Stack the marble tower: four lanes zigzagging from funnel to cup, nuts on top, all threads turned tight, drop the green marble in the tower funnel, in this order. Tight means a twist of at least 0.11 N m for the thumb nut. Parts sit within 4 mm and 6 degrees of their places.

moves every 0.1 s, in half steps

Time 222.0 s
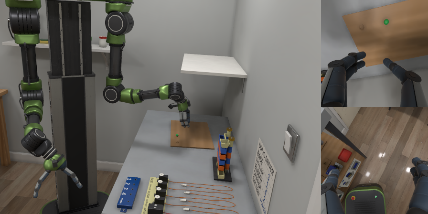C519 R403689504522587455410500456126t500412637i512587639m488587639e343620599 L543661641526596503526490596040t500529645i512472647m488471646e440621640

L430550593480442551500
L439544587475450548500
L457548560479466534500
L477552530
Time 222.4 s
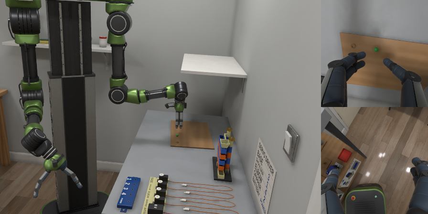C519 R403688504522587455410500456126t500412637i512587639m488587639e343620599 L533670653502600494499506600040t500529645i512472647m488471646e446621638

L492542509
L496524502
hold
L499502502
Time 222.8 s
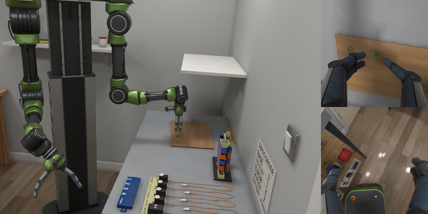C519 R403689504522587455410500456126t500412637i512587639m488587639e343620599 L532674654500600493498507600040t500529645i512472647m488471646e446621638

hold
hold
hold
L500512500t500496500i500504500m500503500
L500526500i500505500m500504500
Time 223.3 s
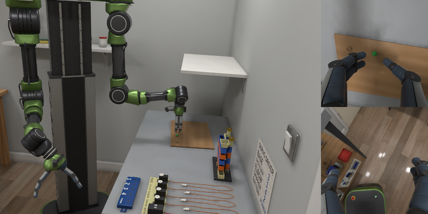C519 R403688504522587455410500456126t500412637i512587639m488587639e343620599 L533675654500600493498507600039t500528645i512473647m488472646e446621638

L500542500t500496500
L500548500m500504500
L499542502t500498500i500502500m500501500
L499530502t500493498i500505498m500504499
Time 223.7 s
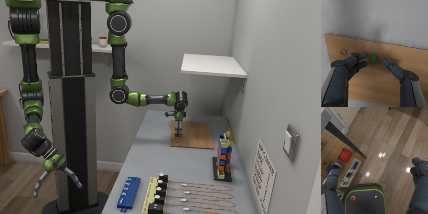C519 R403688504522587455410500456126t500412637i512587639m488587639e343620599 L533683654500600493498507600030t500524645i512477646m488476646e447621638

L499516502t500499500i500501500m500501500
Lt500496499i500504499m500504499
L497502501t500503501i500498501m500500501
hold
Lt500504502
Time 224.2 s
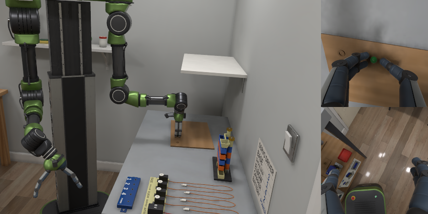C519 R403688504522587455410500456126t500412637i512587639m488587639e343620599 L533685654500600494498506600025t500521644i512479646m488478646e447621638

Lt500499501i500503500m500503500
Lt500498501i500505500m500505500
Lt500497501m500505500
Lt500496500i500504500m500505500
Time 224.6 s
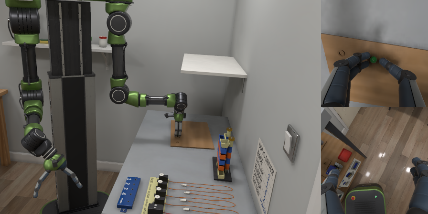C519 R403688504522587455410500456126t500412637i512587639m488587639e343620599 L533684654501600494498506600021t500520645i512483646m488482647e447621638

Lt500496500i500504500m500505500
Lt500495500i500504500m500505500
Lt500495500i500504500m500505500
Lt500496500i500505500m500505500
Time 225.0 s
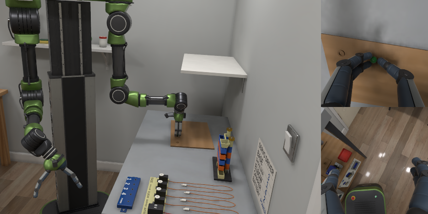C519 R403689504522587455410500456126t500412637i512587639m488587639e343620599 L533684654500600494498506600011t500515645i512487646m488487647e447621638

Lt500495500i500505500m500505500
Li500505500m500505500
Lt500499500i500501500m500501500
Lt500497498i500503498m500503498
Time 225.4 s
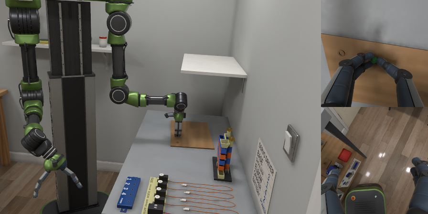C519 R403688504522587455410500456126t500412637i512587639m488587639e343620599 L533684654501600494498506600008t500514646i512489647m488489647e447621638

Lt500494497i500505497m500505497
hold
L497498501i500504499
L497482501m500504499
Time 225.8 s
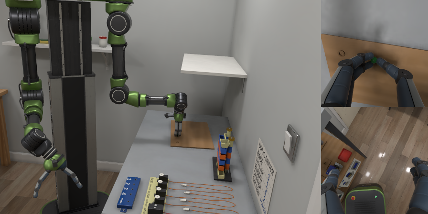C519 R403688504522587455410500456126t500412637i512587639m488587639e343620599 L533684654500600494498506600006t500513645i512490646m488490646e447621638

L499462497497498501500t500494498
L508452481484492499500
L516456462468482497500
L526468433450458495500
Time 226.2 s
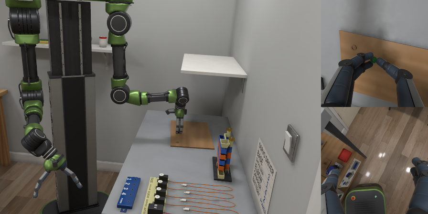C519 R403688504522587455410500456126t500412637i512587639m488587639e343620599 L535677649502598482491518598006t500512645i512489647m488490647e448621638

L533478409438434494500
L536476394434416491500
L531468390436410488500
L525454392444410483500i500505498
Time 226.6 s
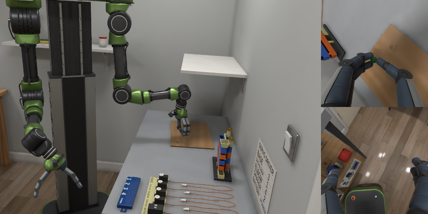C519 R403688504521587455410500456126t500412637i512587639m488587639e343620599 L542672630526584453451553569006t500512645i512489647m488490647e450621639

L521444394450412481500
L519436397460416480500
L517428400468418483500
L519424404476424489500
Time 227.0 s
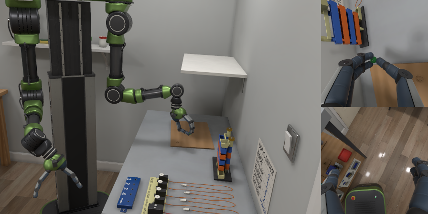C519 R403688504521587455410500456126t500412637i512587639m488587639e343620599 L546662614555571456435570530006t500512645i512489647m488490647e441621639

L521420408480428494500
L526416409483430500500
L530416409483430508500
L534416407480430515500
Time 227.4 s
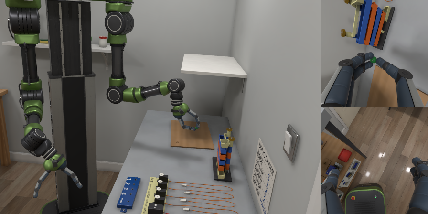C519 R403688504521587455410500456126t500412637i512587639m488587639e343620599 L552646596571567480430571488006t500512645i512489647m488490647e445621639

L540420406477430520500
L546426403469430525500
L552434402460430526500
L557446401450428524500
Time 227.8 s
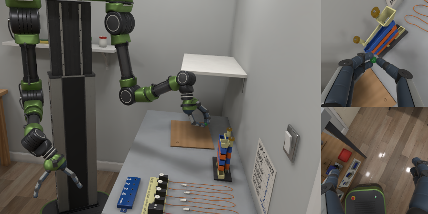C519 R403689504521587455410500456126t500412637i512587639m488587639e343620599 L560634578566575497436554445006t500512645i512489647m488490647e464619629

L562456402442426521500
L566472400437426515500
L566490402432426507500
L561518413434434501500
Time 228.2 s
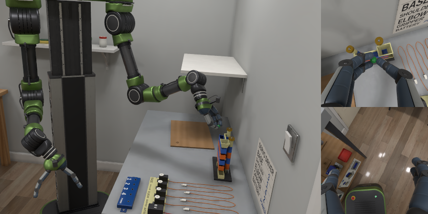C519 R403688504521587455410500456126t500412637i512587639m488587639e343620599 L571630563560580497462525411006t500512645i512489647m488490647e475614621

L551542433440444496500
L531552458461464493500
L513550485
L503532499
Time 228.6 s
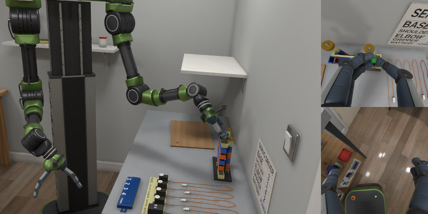C519 R403688504522587455410500456126t500412637i512587639m488587639e343620599 L578638553563577492487500401006t500512645i512489647m488490647e474615620

L498516503t500496499i500506498
L498506503498500499500
hold
hold
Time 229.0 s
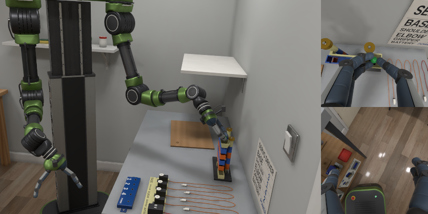C519 R403688504522587455410500456126t500412637i512587639m488587639e343620599 L578640553564577492487500401006t500513645i512490646m488491646e473615621

hold
hold
Lt500497499i500502499m500502499
Lt500499500i500500501m500500501
Lt500502500i500498500m500498500
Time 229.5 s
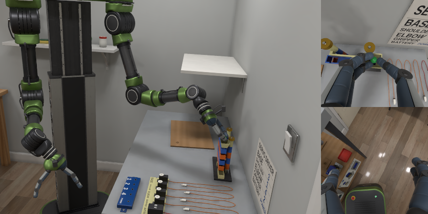C519 R403688504522587455410500456126t500412637i512587639m488587639e343620599 L578640553564577492487500401007t500513645i512489647m488490647e473615621

Lt500503500i500497500m500497500
Lt500504500i500496499m500496499
Lt500508500i500491500m500490500
Li500491500
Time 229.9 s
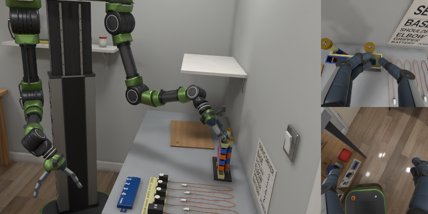C519 R403688504522587455410500456126t500412637i512587639m488587639e343620599 L578640553564577492487500401019t500519645i512483647m488484647e473615621

Lm500493500
Li500497500
hold
L497488501
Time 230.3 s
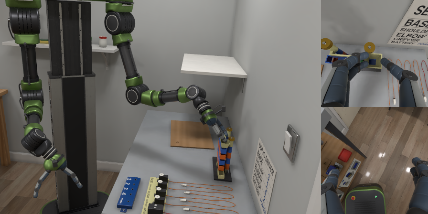C519 R403688504522587455410500456126t500412637i512587639m488587639e343620599 L578640553564577492487500401027t500523645i512479647m488479646e473615621

L497472501
L483458503
L455454506499500497500
L427452508
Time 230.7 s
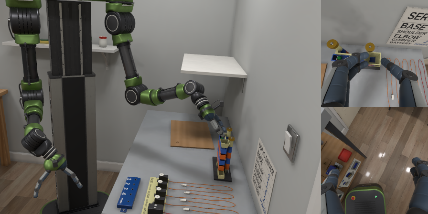C519 R403689504521587455410500456126t500412637i512587639m488587639e343620599 L574633553564576491487500401027t500523645i512479647m488479646e472616621

L407450512
L403450514
L405456515
L421464514501500503500
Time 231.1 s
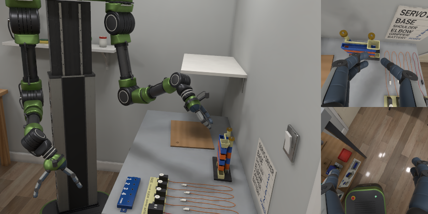C519 R403688504522587455410500456126t500412637i512587639m488587639e343620599 L557625556565576491487499401027t500523645i512479647m488479646e462619626

L440472510
L461482507
L481490504
hold
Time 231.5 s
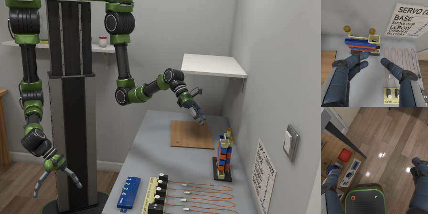C519 R403689504522587455410500456126t500412637i512587639m488587639e343620599 L551622557564577491487499401027t500523645i512479647m488479646e459619628

hold
hold
hold
hold
